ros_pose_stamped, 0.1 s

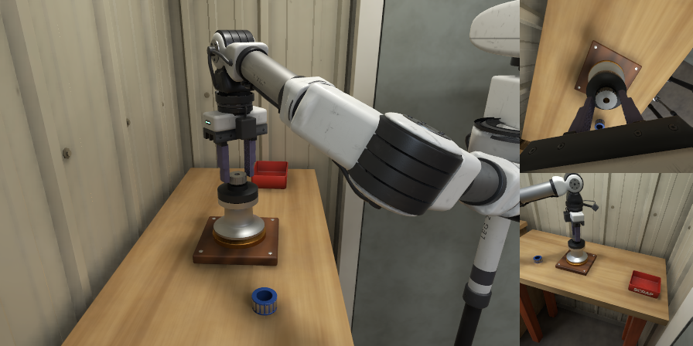R 703 -94 1007, 1 0 -100, -83 -55 0, 44. Camera 679 551 1249, -3 -93 -35, -100 3 -1
pose: {position: {x: 0.7035, y: -0.0939, z: 1.0066}, orientation: {x: 0.881, y: -0.473, z: 0.004, w: 0.001}}
gripper: {position: 0.0443}

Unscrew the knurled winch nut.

pose: {position: {x: 0.7035, y: -0.0939, z: 1.0056}, orientation: {x: 0.731, y: -0.682, z: 0.003, w: 0.002}}
